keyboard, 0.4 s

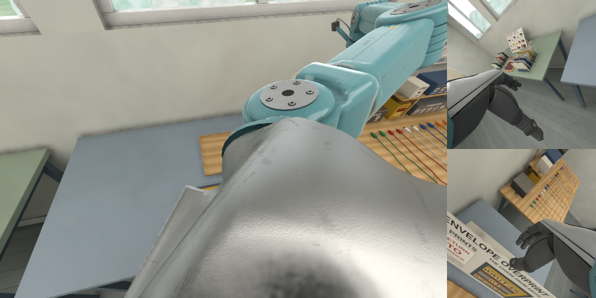R 411 372 618, -42 91 -9, 89 42 18, 32, tips 15 23 125, 24 70 125, 6 70 125. L -468 306 -235, 0 100 0, 94 0 -34, 96, tips 15 12 123, 21 -106 124, 4 -106 125. Base. Head -70 51. Camera 686, 0 77 63, 100 0 0

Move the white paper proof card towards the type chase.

R> a3 f5 s1
